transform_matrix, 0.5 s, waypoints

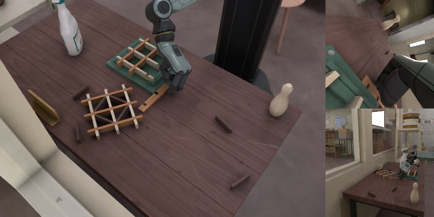R 604 -33 20, 49 -7 -87, 14 99 0, 0, tips 27 53 97, 23 57 149, 8 52 90, -14 48 80. Base. Camera 1151 296 777, -50 -33 -80, -52 85 -2
matrix: -0.859 0.141 0.492 0.604 0.121 0.990 -0.072 -0.033 -0.497 -0.002 -0.868 0.020; gripper: 0.000; thumb: 0.027 0.053 0.097; index: 0.023 0.057 0.149; middle: 0.008 0.052 0.090; ring: -0.014 0.048 0.080
base: 0.000 0.000 0.000

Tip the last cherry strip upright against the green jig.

matrix: -0.858 0.141 0.493 0.603 0.122 0.990 -0.071 -0.041 -0.498 -0.001 -0.867 0.017; index: 0.023 0.058 0.149; ring: -0.013 0.048 0.080
